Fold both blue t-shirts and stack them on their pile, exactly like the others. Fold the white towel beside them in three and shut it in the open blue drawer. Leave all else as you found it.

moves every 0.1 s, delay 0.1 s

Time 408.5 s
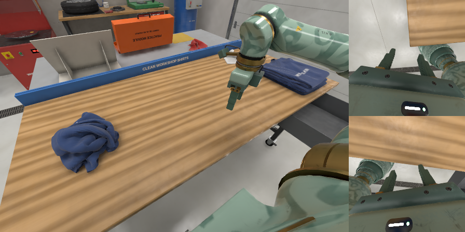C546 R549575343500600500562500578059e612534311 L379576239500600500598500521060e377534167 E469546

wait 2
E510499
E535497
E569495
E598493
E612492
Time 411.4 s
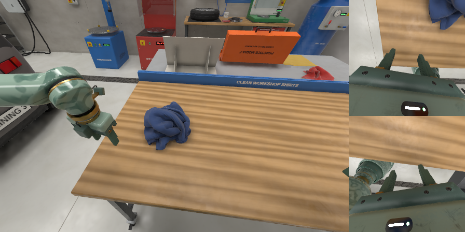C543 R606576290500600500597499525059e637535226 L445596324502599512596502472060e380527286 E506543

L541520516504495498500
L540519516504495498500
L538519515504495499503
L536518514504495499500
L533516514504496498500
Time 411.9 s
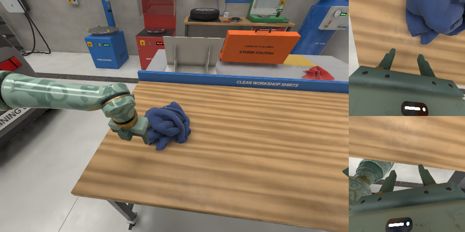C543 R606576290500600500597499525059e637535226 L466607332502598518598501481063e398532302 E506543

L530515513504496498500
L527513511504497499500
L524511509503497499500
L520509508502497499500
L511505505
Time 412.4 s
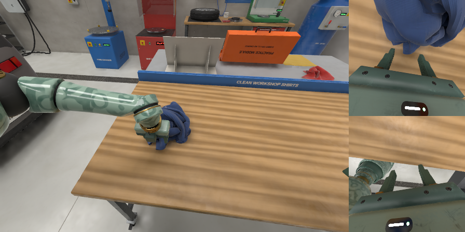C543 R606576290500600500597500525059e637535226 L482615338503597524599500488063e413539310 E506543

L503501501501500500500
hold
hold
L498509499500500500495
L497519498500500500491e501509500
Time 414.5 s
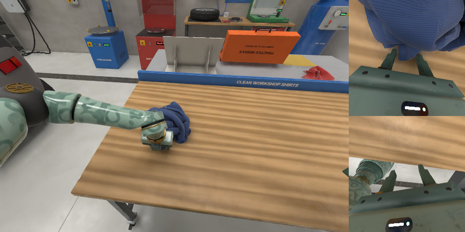C543 R606576290500600500597500525059e637535226 L484628338503596526599500489054e417546311 E506543

hold
hold
L500501500
hold
hold
L500502500
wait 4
L500501500
hold
hold
L500501500500500500491
hold
hold
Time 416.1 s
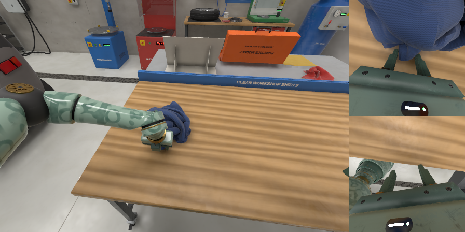C543 R606576290500600500597500525059e637535226 L484628338503596526599500489045e417546311 E506543

hold
L499502500500500500490
hold
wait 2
L499501500500500500490
L499501500500500500490
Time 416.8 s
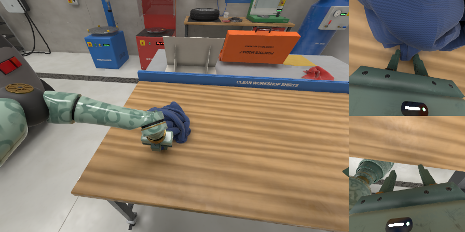C543 R606576290500600500597500525059e637535226 L484628338503596526599500489035e417546311 E506543

L500502499
hold
L500501499500500500490
L500502499500500500490
hold
L500502500500500500503
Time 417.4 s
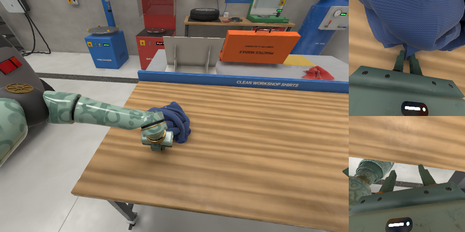C543 R606576290500600500597500525059e637535226 L484628338503596526599500489015e417546311 E506543

L500501500499500500493
hold
L500502500
hold
L500501500501500499495
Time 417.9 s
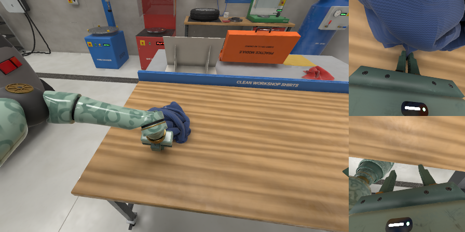C543 R606576290500600500597500525059e637535226 L484628338503597526599500489007e417546311 E506543

hold
L500501500500500500500
hold
hold
L500502500
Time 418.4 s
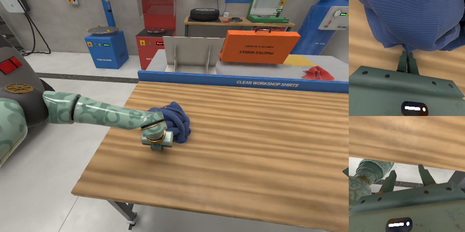C543 R606576290500600500597500525059e637535226 L484628338503596526599500489004e417546311 E506543

hold
L500501500
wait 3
L500481503502500500500
L500463506503500499500
L501454507503500499500
L501454506504500500500
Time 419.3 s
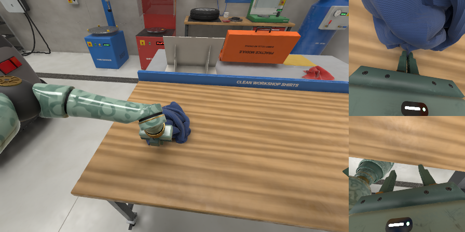C543 R606576290500600500597500525059e637535226 L484618340504596529599500489004e415542310 E506543

L501454506504500500500
L501454506504499499500
L501453507505500499500
L501451507507500499500
L501451507508500500500
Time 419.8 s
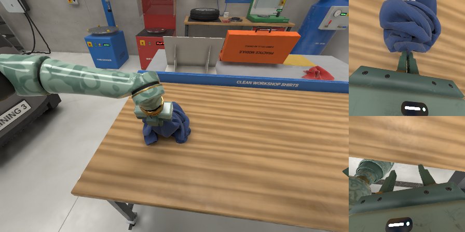C543 R606576290500600500597500525059e637535226 L484593344505593537599499489004e413528309 E506543

L502451508508500500500e499471493
L502451508508500499500e500470491
L502450507509500499500e498475491
L501450507509500499500e499478491
L501451507508500499500e500477490
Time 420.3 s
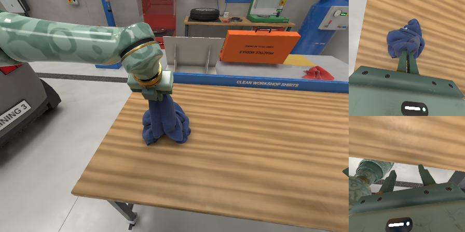C543 R606576290500600500597500525059e637535226 L485566348506586551599500489004e412513304 E506543

L502451508508500499500
L502450507509500499500
L501450507509499499500
L501450507508500499500
L501450507508500499500
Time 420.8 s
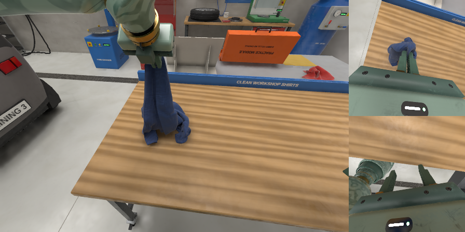C543 R606576289500600500597500525059e637535226 L486539352507577564599500489004e412501299 E506543

L502450507509500499500
L502450504510500499500
L501451502510500499500
L501451501511500499500
L501451501511500499500
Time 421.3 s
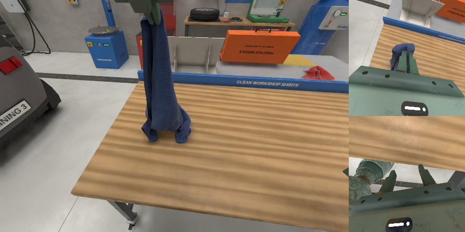C543 R606576289500600500597500525059e637535226 L487513355509565575599500489004e414492293 E506543

L501451501511500499500
L501451500511500498500
L501451500511500498500
L501451500510500499500
L502451500510500499500
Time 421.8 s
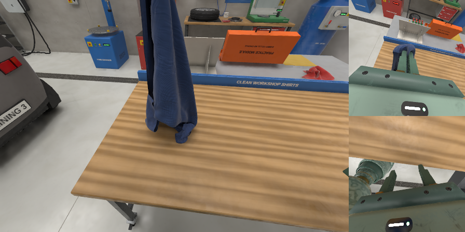C543 R606576289500600500597500525059e637535226 L488486356510549587599500489004e417484287 E506543

L502451500511500499500
L501451500511500499500
L500450500511499498500
L501450500511500498500
L502451500511500499500
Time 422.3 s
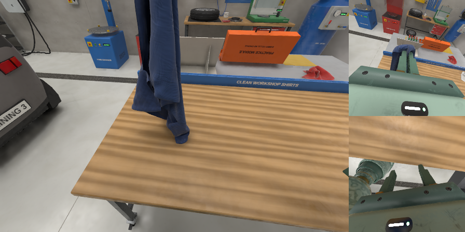C543 R606576289500600500597500525059e637535226 L489460357510532594599500489004e423478282 E506543

L501451500512500499500
L501450499512500498500
L501450499511500498500
L501454499510500499500
L501471499507500500500
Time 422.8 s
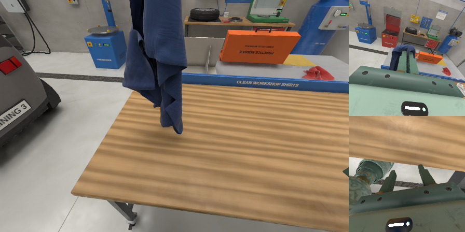C543 R606576289500600500597500525059e637535226 L489434357511513599599499489004e433473278 E506543

hold
hold
hold
hold
hold
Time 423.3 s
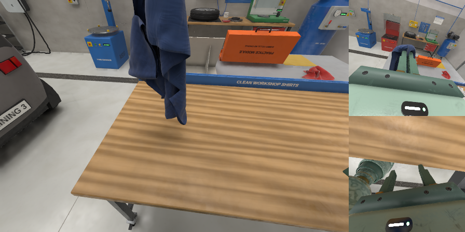C543 R606576289500600500597500525059e637535226 L490429357511509599599500489004e436473277 E506543

hold
E500494
E500473
E500441
E500409
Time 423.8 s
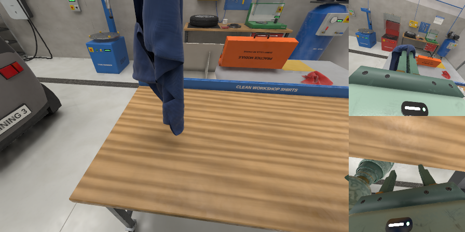C540 R606577289500600500597500525059e637536225 L490430356511509599599500489004e436474276 E506540

E500390
E500389
E500408
E500442
hold
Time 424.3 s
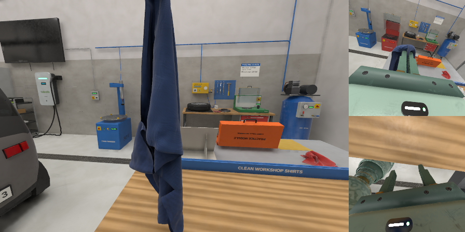C509 R606588286500600500597500525059e637548222 L489441354511509599599500489004e436485273 E506509

hold
hold
hold
hold
hold
